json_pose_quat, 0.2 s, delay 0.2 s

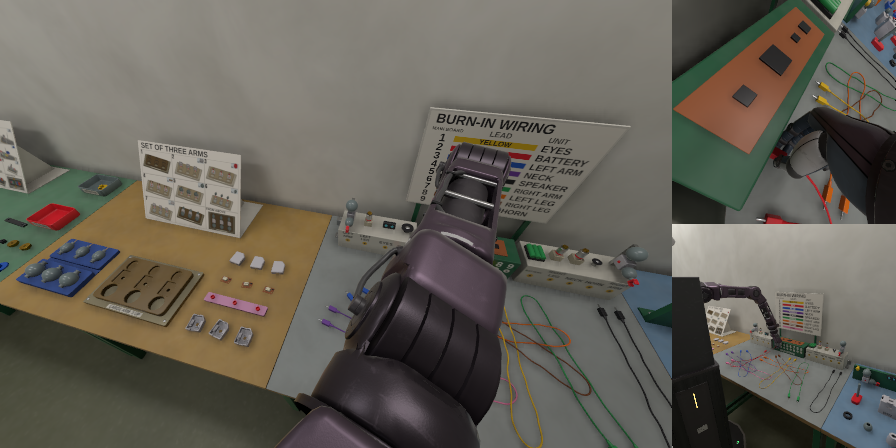R 45 -638 51, 37 2 -93, -91 -18 -37, 5, tips 9 30 104, 20 47 106, 4 49 105, -9 36 47, -18 36 43. Base. Head -60 46. Camera 90 -75 711, 35 -60 -72, -87 -50 0
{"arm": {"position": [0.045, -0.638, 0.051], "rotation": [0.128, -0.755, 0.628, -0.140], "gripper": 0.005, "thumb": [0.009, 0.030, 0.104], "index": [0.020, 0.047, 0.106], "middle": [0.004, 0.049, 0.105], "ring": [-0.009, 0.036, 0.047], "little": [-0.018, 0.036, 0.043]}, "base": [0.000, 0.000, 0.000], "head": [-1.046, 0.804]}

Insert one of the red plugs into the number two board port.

{"arm": {"position": [0.049, -0.644, 0.052], "rotation": [0.128, -0.755, 0.628, -0.139], "gripper": 0.000, "thumb": [0.018, 0.068, 0.081], "index": [0.015, 0.025, 0.094], "middle": [0.004, 0.030, 0.093], "ring": [-0.008, 0.035, 0.047]}, "head": [-1.044, 0.805]}
